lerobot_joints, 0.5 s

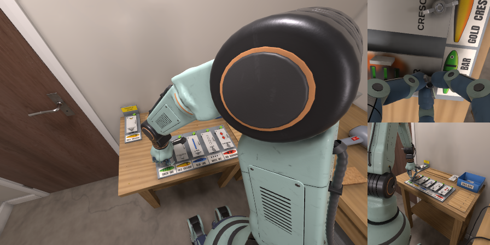R joints -30 15 122 -8 35 -120, 329 197 35, 0 0 -100, -91 41 0, 7, tips 0 -11 146, 11 6 146, -11 3 145. Torso joints 240. Base. Head -16 50. Camera 49 189 621, 62 -18 -77, -28 -96 0
{"j1.pos": -29.7, "j2.pos": 15.2, "j3.pos": 122.0, "j4.pos": -8.4, "j5.pos": 34.7, "j6.pos": -119.8, "grip.pos": 5, "thumb_x.pos": 0.0, "thumb_y.pos": -10.8, "thumb_z.pos": 145.7, "index_x.pos": 10.6, "index_y.pos": 6.0, "index_z.pos": 145.9, "middle_x.pos": -11.1, "middle_y.pos": 2.8, "middle_z.pos": 145.4, "t1.pos": 240.0, "forward.pos": 0.0, "left.pos": 0.0, "turn_left.pos": 0.0, "pan.pos": -16.0, "tilt.pos": 50.0}

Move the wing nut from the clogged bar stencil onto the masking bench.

{"j1.pos": -29.8, "j2.pos": 14.2, "j3.pos": 121.7, "j4.pos": -8.1, "j5.pos": 36.0, "j6.pos": -123.4, "grip.pos": 0, "thumb_x.pos": 0.0, "thumb_y.pos": -4.1, "thumb_z.pos": 143.2, "index_x.pos": 2.1, "index_y.pos": -0.5, "index_z.pos": 141.4, "middle_x.pos": -3.1, "middle_y.pos": 4.0, "middle_z.pos": 143.0, "t1.pos": 240.0, "forward.pos": -0.1, "left.pos": 0.1, "turn_left.pos": 0.0, "pan.pos": -16.1, "tilt.pos": 49.9}
